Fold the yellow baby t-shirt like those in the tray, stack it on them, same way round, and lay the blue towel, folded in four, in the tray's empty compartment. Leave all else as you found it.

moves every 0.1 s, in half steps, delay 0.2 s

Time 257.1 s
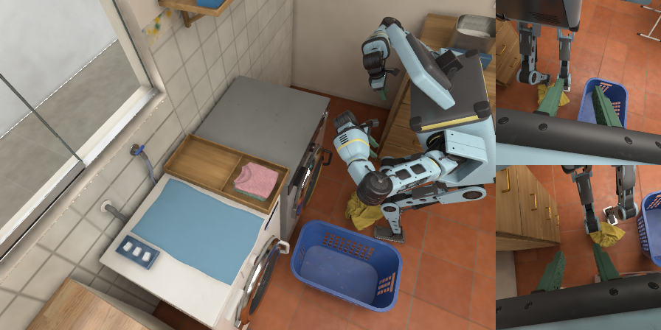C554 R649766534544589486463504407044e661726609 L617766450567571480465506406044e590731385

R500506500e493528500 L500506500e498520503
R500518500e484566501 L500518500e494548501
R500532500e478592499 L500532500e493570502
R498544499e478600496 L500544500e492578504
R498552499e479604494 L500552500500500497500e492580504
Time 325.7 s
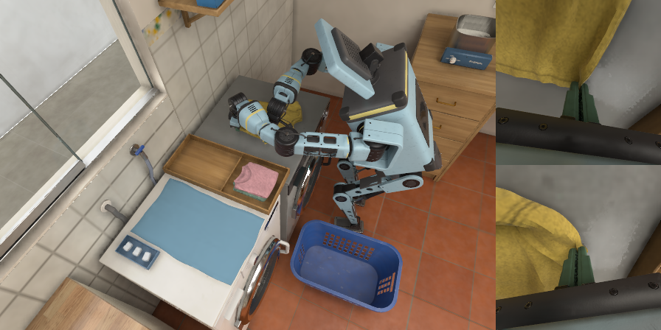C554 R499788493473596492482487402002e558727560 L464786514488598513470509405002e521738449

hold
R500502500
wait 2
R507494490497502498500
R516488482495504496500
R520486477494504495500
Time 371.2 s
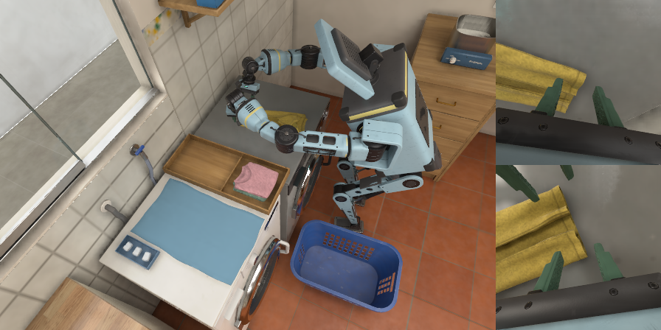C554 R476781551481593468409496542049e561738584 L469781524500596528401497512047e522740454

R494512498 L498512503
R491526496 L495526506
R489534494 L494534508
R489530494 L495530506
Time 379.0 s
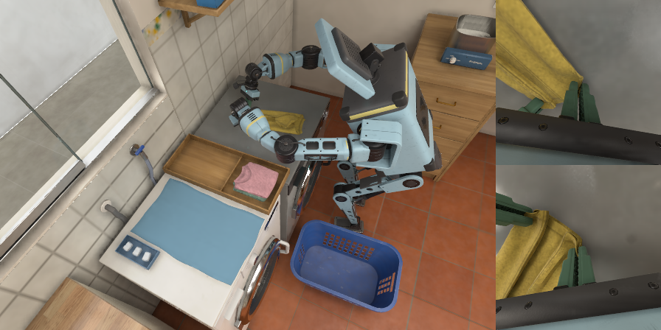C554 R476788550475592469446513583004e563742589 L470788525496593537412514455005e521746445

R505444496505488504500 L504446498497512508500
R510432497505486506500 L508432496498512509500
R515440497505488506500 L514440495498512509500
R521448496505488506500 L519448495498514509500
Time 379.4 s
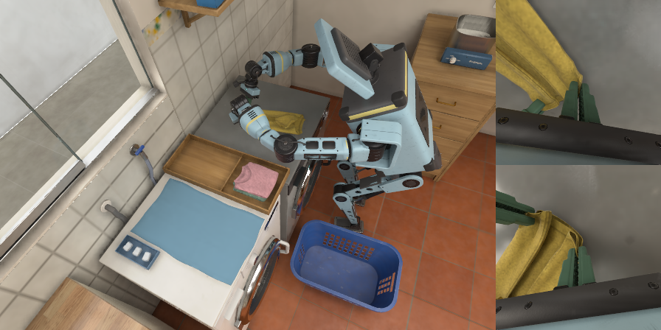C554 R476781550475592470441510580004e563737591 L471781524495593536409510460004e520742444

R524454495505486506500 L524452495498514509500
R528458493505486506500 L529456492498514509500
R533462490505486506500 L532460491498514509500e501474473
R537466491505486506500 L536466490498512509500e499476474
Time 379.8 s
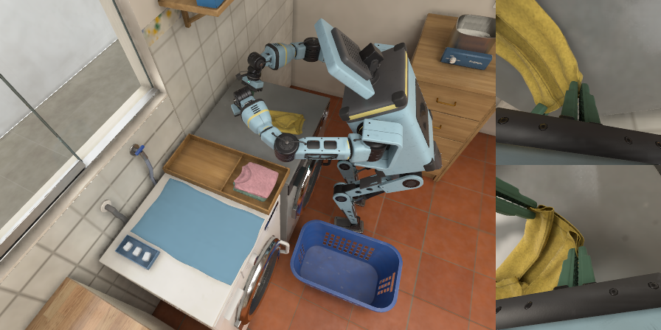C554 R481770549473592471433504574004e566732596 L475770523492593536405504470004e520737440

R540470490506486505500 L540470490500512507500
R544474488506486505500 L543474490500514507500
R543482490505488506500e518480529 L541480489497514508500
R526490495e514486518 L526488492
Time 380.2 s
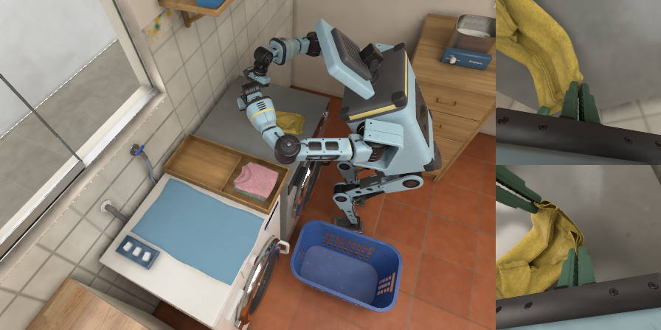C554 R489762546471592473426497567004e570729602 L484763521489593536402497479004e520734434

R510496497500496500500e502498504
L500502500
hold
hold
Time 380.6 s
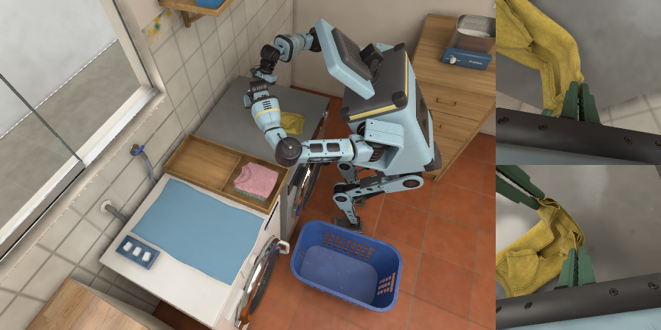C554 R494760545470591473423494564004e572727604 L488761520488593535402494484004e521733432

hold
hold
R521496496503496502500 L520496490499506504500
R546490490505490506500 L542490482500512507500
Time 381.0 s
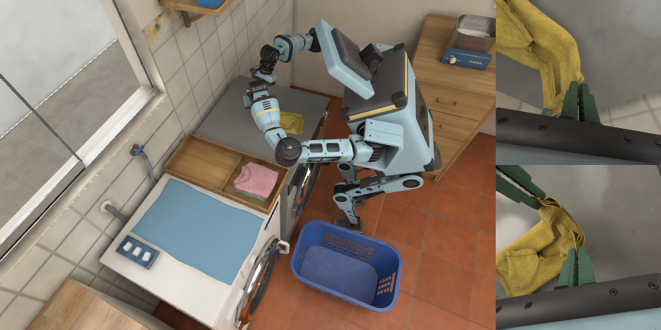C554 R494760545470591473423494563004e571728604 L488761520488593535402494484004e520733432

R557490488505486506500 L554488478498514509500
R558496489505486506500 L555494481498514509500
R556504490506486505500 L553504483498514509500
R555508487506486505500 L553510483500514507500e506502469
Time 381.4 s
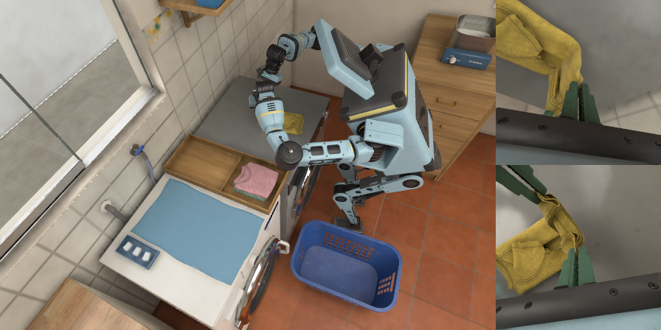C554 R502759543468591474420489558004e575727608 L496759516486592535401489490004e521733427

R557512485505486506500 L553514483498514506500e506498472
R555516487505486506500 L552516484497514508500
R553522487506486505500 L551520486498514509500
R551524486506486505500 L551522486498512509500
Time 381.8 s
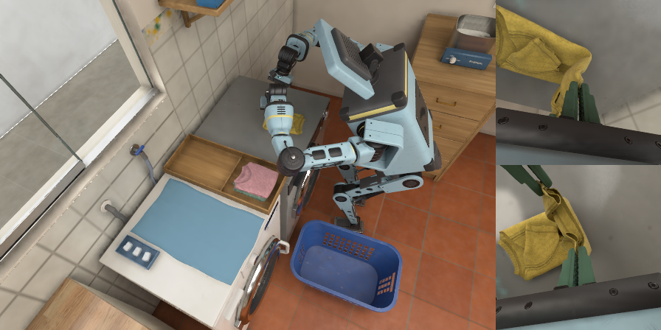C554 R516761540466590474414481548004e580727615 L509761512484592536402482502004e523733419

R550526488505486506500 L549524485498512509500
R548528489505486506500 L548528486497514508500
R544530488505486506500e510504507 L544530488497514508500
R541530489505488506500 L541532489500514507500
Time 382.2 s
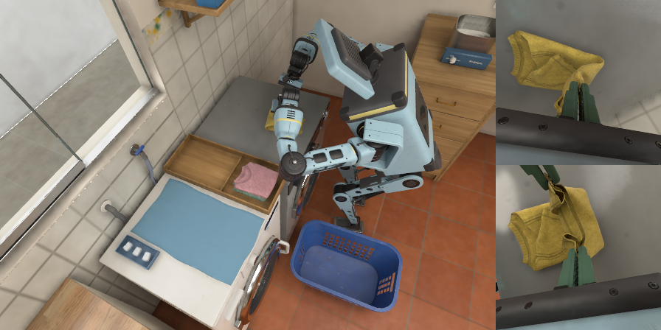C554 R525765537464590475411476539004e582729617 L519765509481591537404476510004e523735415

R538532489505488506500 L537532488500514507500
R536534490506486505500 L536534490497514508500
R532536491506486505500 L532536491497514508500
R528536493505486506500 L528536493498514509500
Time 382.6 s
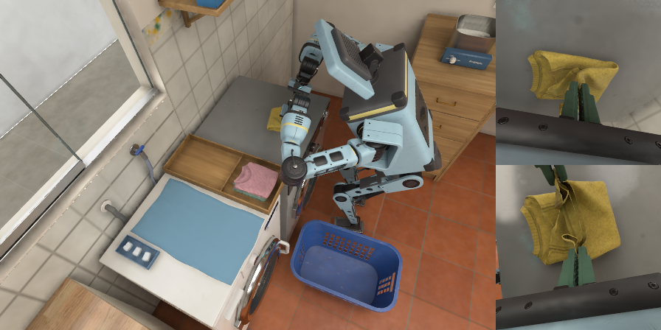C554 R535773534462589475409469528004e584731620 L529773506479590538407469522004e524739412

R525536494505486506500 L522536494498512509500e502512494
R519534495505488506500 L518534496498512509500
R510522497503492502500 L511522499499508504500
L504508498
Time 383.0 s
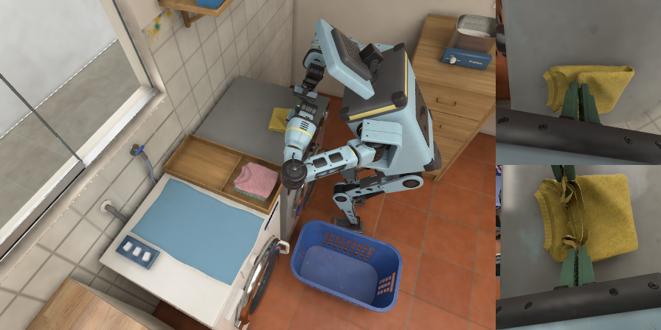C554 R541780533460588475409464518004e584734620 L534780505477589538412464530004e524742411

R500500500500500500500
hold
hold
R502502497499502494500 L503502500498498493500
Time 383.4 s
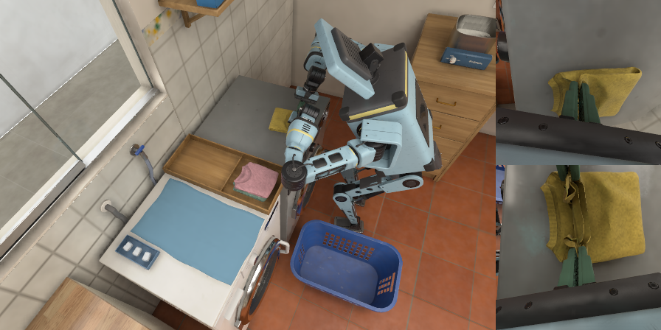C554 R542783533460588475408463515004e584736620 L535783505477589539414463534004e525743411

R506504492498504486500 L507504500495496486500
R507506490498506483500 L509506502494494485500
R508506493497506485510 L507506500495494486504
R505504496497506485505 L506504502497494485500
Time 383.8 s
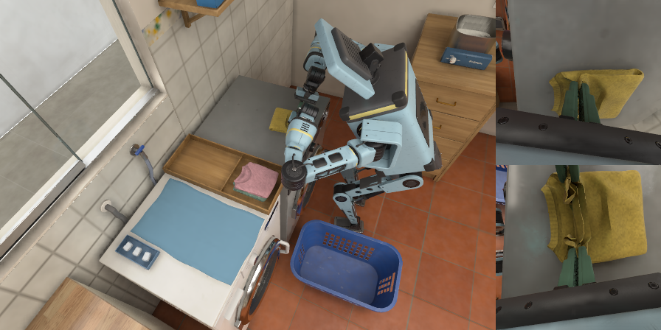C554 R543783531465590475407469517004e583736619 L536784505482591536411469532004e524743413

R501502498497506485508 L503502502495494484507
R501502498498504483500 L502500501495496484500
R501500498496504482508 L502500501495496484508
R502500497495506484500e496494495 L503502500495494484500
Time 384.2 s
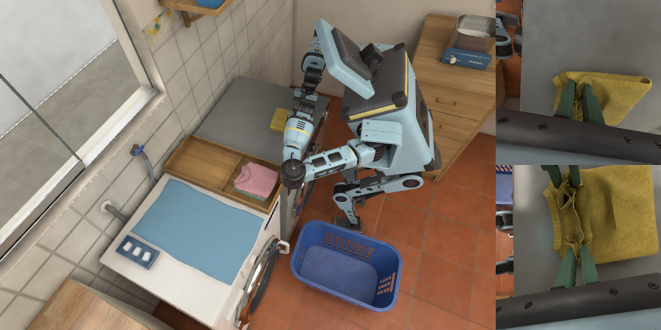C554 R544784531473593474405479522015e582736618 L537784505489594533407479530014e524744414

R502500497497506485500 L506502499495494486500
R511500496 L512500497
R523502493 L522502494500500497500
R528500493 L528500493
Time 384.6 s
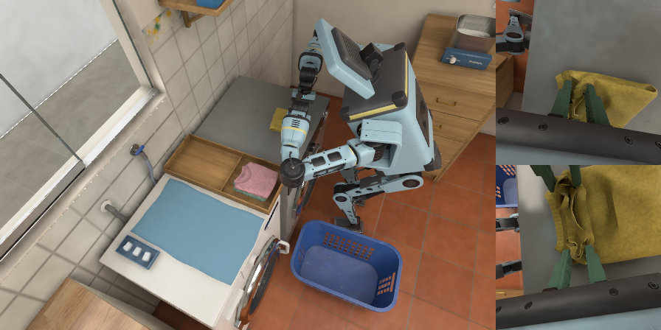C554 R544784530484595472404492526023e581736617 L538784505499596529404491526022e523744415

R528500493 L528500493
R526500492 L528500493
R526498492500500500504 L525500494500500500504
R521488499501500506500 L519490492501500506500
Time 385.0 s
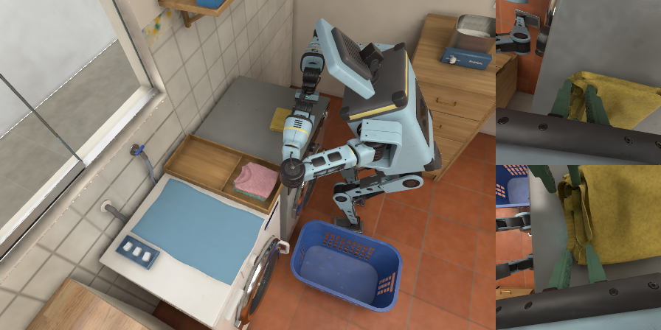C554 R549784529485595472404492526023e581736617 L543785504500596529404493526022e524744415

R515478504503500512504 L510478490503500512507e501474496
R512472507503500515500 L506470489503500515500
R508472509503500515511 L504470488503500515511
R497474510506500515500 L493474492503500515500
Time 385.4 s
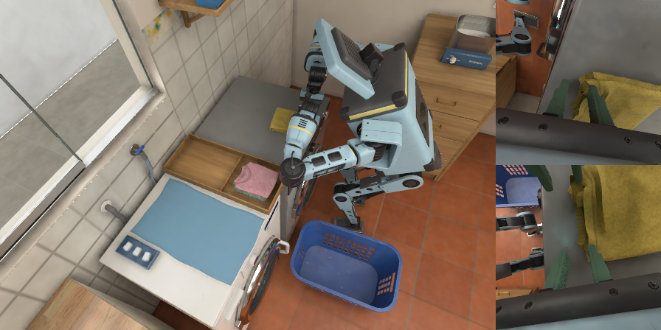C554 R554782528481594473404488526031e582734618 L547782502496595530404488526030e523742414

R486478512506500515511 L481478498503500515511
R480478513503500515500 L476478499503500515500
R482480514502500514500 L477480500505500514500
R488486509503500510500 L487486500503500510500
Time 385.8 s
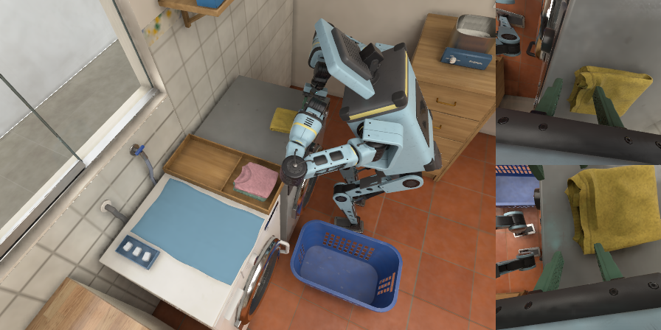C554 R554776530469592477406476525053e584730619 L546776500485593533406476525052e524737413

hold
L498500499
hold
R498504499498500499500 L500504500
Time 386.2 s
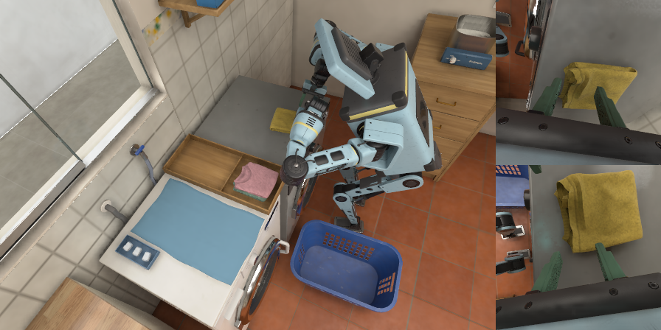C554 R551773532463590478408469525053e585728620 L543773500478591535408469525052e524736412

R496516495496498495500 L499516504496506495500
R493528490494494491500e495516496 L497528510494510491503
R491532486493494490500 L496534512493512490500
R490530487493494492500 L499532512493512492500
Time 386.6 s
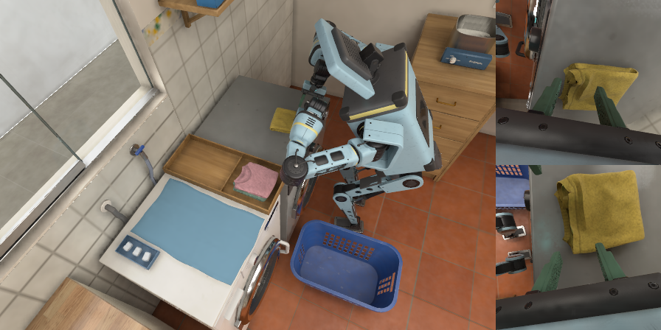C554 R551775532465591477408470525053e585730620 L543775501480592534408470527052e524737412

R496520492496496495500 L500520507495508496500
hold
hold
hold
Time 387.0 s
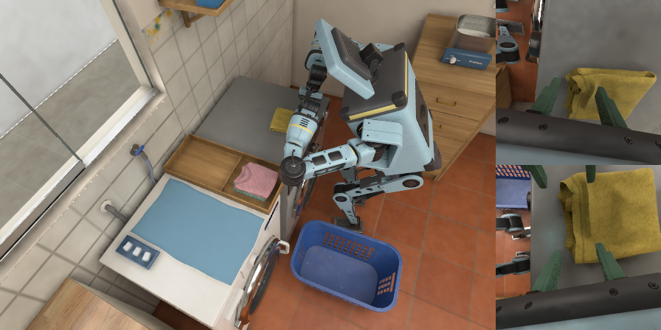C554 R549781529472592472405477522053e583734619 L542781503488594531409477535055e523741414

hold
hold
R498510499 L500510500
R500518500 L500520500
R500522500 L500524500
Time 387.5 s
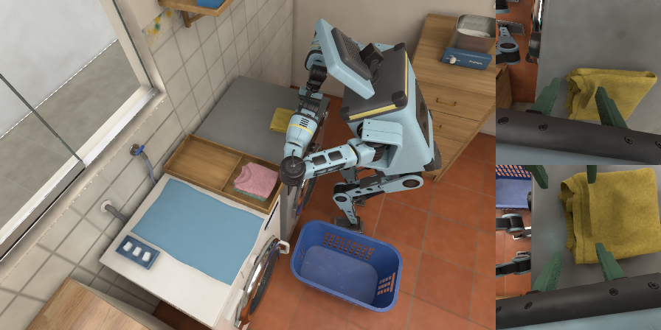C554 R549781529472592472405477522053e583734619 L542781503488594531409477535055e523741414

R500522500 L500520500
R500518500 L500516500
R500512500 L500512500
R500508500 L499508502
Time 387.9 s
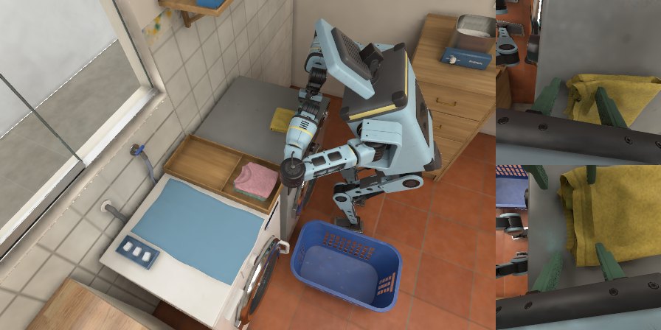C554 R549785529471592472405477522053e583737619 L542786503488594531409477535055e524743414

R500508500 L500506500
L500504500
R500502500500500500503
R500504500500500500503
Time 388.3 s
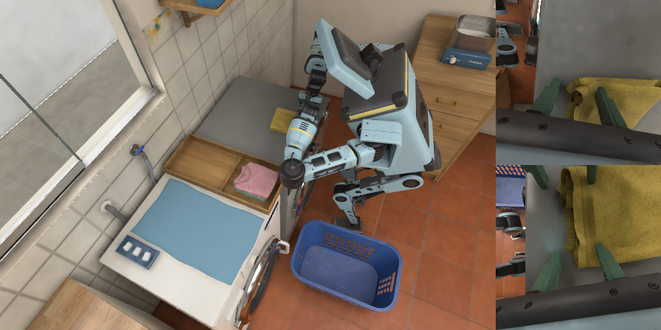C554 R549787529471592472405477522052e583738619 L542788503488594531409477535055e524745414

hold
hold
hold
R500504500500500500493 L497504500500500500492
R496506502500500500486 L493504502500500500486
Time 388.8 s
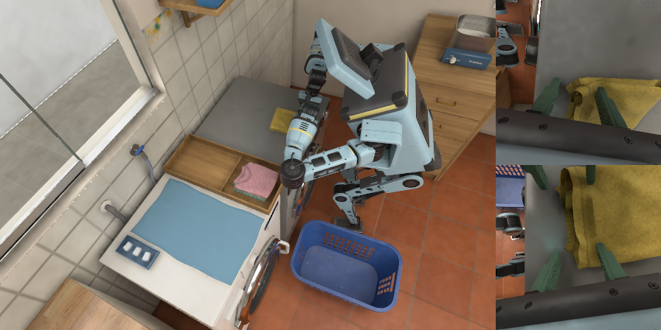C554 R549787529471591472405477522055e583738619 L542788503488594531409477535055e524745414

R490504503 L490504503
R490504503500500500493 L492504504500500500493
R489504501 L492504504
R490504503500500500492 L493504502500500500490
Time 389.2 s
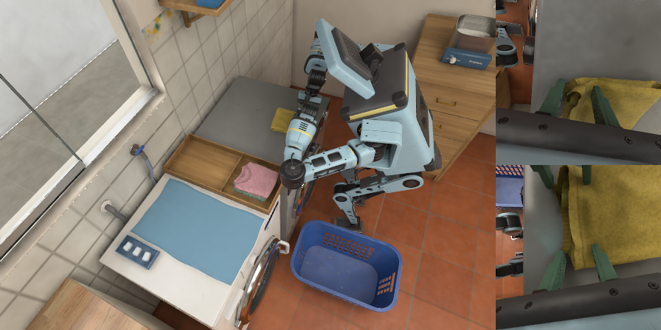C554 R548788529471592472405477522035e583738619 L541788503488594531409477535035e524745414

R489504501 L490504503500500500490
R492504501500500500495 L493502502500500500497
R494504501 L493502502
R494504501500500500494 L493504502500500500494
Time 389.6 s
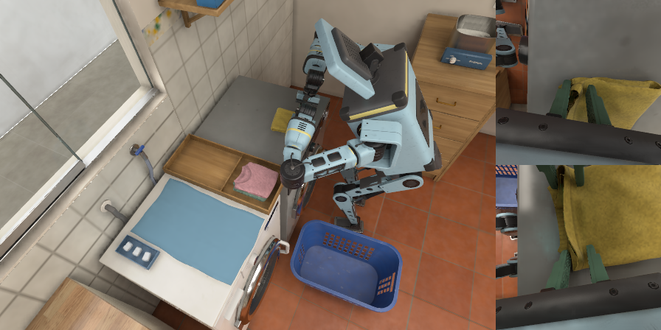C554 R546788530472592472405477522022e583739619 L539788504488594531409477535022e524745414

R493504502 L493504502
R494504501500500500492 L495504504500500500492
R493504502 L495502504
R494506501 L494504501498500499495
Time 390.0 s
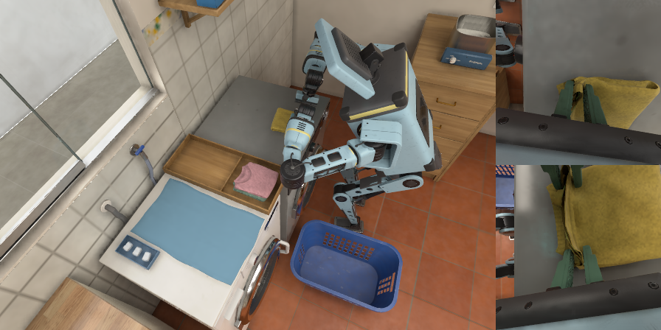C554 R545788530471591472405477522010e583739619 L538788504488594531409477535011e524745414

R494504501 L494504501498500499495
R494504501 L496504502
R496504502
hold
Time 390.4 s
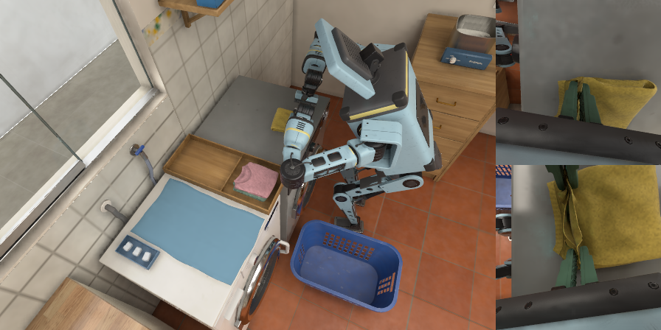C554 R544787530471591471405477522008e583739619 L537788505488594531409477535006e524745414

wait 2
R497494500 L497494500
R496482502 L496482502
R496474502500500500495e500478500 L496476502500500500500e499480502
R496474502 L496474502500500500490
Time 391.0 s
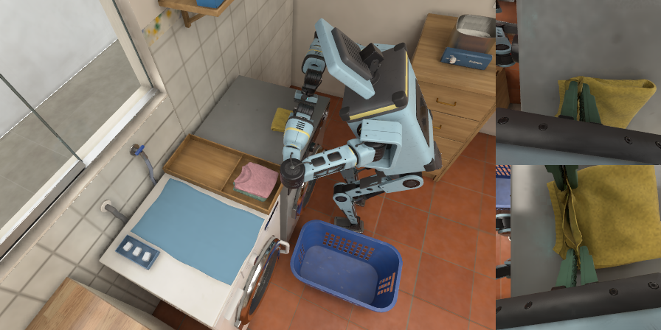C554 R544787530471591471405477522007e583739619 L537787505488595530409477535005e524745415

R497474500 L497472500
R497474500 L497474500
R497484500 L497484500
hold
